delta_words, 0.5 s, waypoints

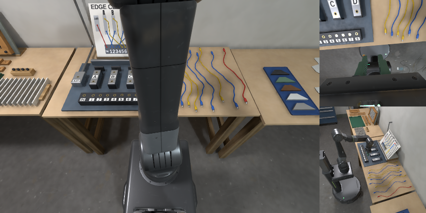R 2 390 507, -1 100 -9, 100 1 1, 26. Base. Head 0 55. Camera 1514, 0 82 57, 100 0 0

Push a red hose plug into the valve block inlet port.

R right 113 down 26 away 2 tipnear 1 B500500500
